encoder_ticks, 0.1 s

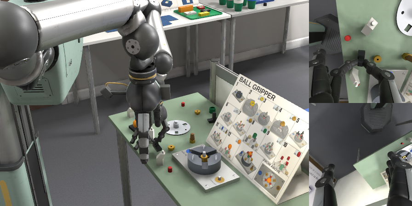R joints 152 61 -131 138 -81 29 69, 361 -302 395, 0 0 -100, 0 100 0, 126, tips 0 -75 145, 23 74 147, 0 74 147, -23 74 147. L joints 77 46 -115 122 -64 -25 7, 346 209 62, -1 0 -100, 91 42 0, 6, tips 0 13 145, 23 -88 141, 0 -11 147, -23 -89 140. Torso joints 808. Base. Camera 440 -1092 897, -6 88 -46, 100 5 -4
3776,2745,556,3618,1124,2379,2830,126,0,-75,145,23,74,147,0,74,147,-23,74,147,2919,2573,742,3434,1314,1758,2126,6,0,13,145,23,-88,141,0,-11,147,-23,-89,140,808,0,0,2048

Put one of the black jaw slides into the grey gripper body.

3775,2745,556,3617,1124,2378,2829,126,0,-75,145,23,74,147,0,74,147,-23,74,147,2963,2551,787,3439,1252,1821,2254,0,0,-1,139,23,-84,143,0,8,138,-23,-89,140,808,0,0,2048
